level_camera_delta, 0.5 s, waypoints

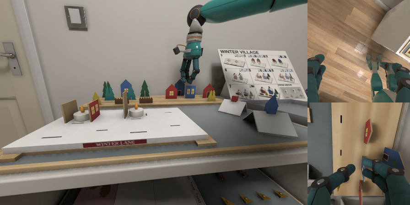R 157 17 482, -3 100 7, -25 -8 97, 12, tips 0 -15 145, 12 14 146, -12 14 147. L -438 -85 8, 0 100 -1, 82 0 57, 126, tips 0 75 145, 12 -74 147, -12 -74 147. Base. Head -34 14. Camera 126, 0 25 97, 100 0 0

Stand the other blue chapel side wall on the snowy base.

R523502522501517499501t500500500i500500500m500500500 L500500500 B500500500
